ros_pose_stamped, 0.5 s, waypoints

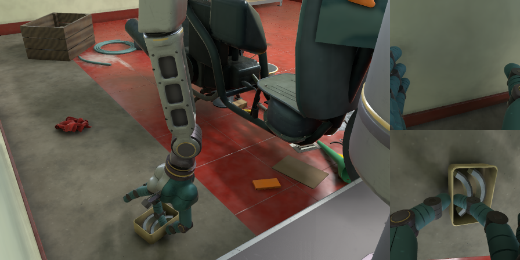R 188 -611 47, 11 -20 -97, 25 -94 23, 2, tips 0 -23 231, 37 149 219, 0 7 234, -37 149 219. L 459 182 384, 95 -26 -19, -26 -97 3, 202, tips 0 120 232, 37 -117 234, 0 -117 234, -37 -117 234. Camera 540 91 853, -47 -72 -51, -84 55 0
right_pose: {position: {x: 0.1875, y: -0.6107, z: 0.0466}, orientation: {x: 0.984, y: 0.130, z: 0.042, w: 0.110}}
right_gripper: {position: 0.0016}
right_thumb: {thumb_x: 0.0000, thumb_y: -0.0234, thumb_z: 0.2315}
right_index: {index_x: 0.0368, index_y: 0.1486, index_z: 0.2187}
right_middle: {middle_x: 0.0000, middle_y: 0.0065, middle_z: 0.2335}
right_ring: {ring_x: -0.0368, ring_y: 0.1491, ring_z: 0.2186}
left_pose: {position: {x: 0.4590, y: 0.1818, z: 0.3838}, orientation: {x: 0.766, y: -0.090, z: 0.630, w: 0.096}}
left_gripper: {position: 0.2017}
left_thumb: {thumb_x: 0.0000, thumb_y: 0.1196, thumb_z: 0.2318}
left_index: {index_x: 0.0368, index_y: -0.1169, index_z: 0.2345}
left_middle: {middle_x: 0.0000, middle_y: -0.1169, middle_z: 0.2345}
left_ring: {ring_x: -0.0368, ring_y: -0.1169, ring_z: 0.2345}

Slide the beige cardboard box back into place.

right_pose: {position: {x: 0.2007, y: -0.6485, z: 0.0466}, orientation: {x: 0.984, y: 0.131, z: 0.043, w: 0.110}}
right_gripper: {position: 0.0004}
right_thumb: {thumb_x: 0.0000, thumb_y: -0.0214, thumb_z: 0.2315}
right_middle: {middle_x: 0.0000, middle_y: 0.0059, middle_z: 0.2334}
right_ring: {ring_x: -0.0369, ring_y: 0.1495, ring_z: 0.2181}
left_pose: {position: {x: 0.4590, y: 0.1819, z: 0.3838}, orientation: {x: 0.765, y: -0.089, z: 0.630, w: 0.096}}
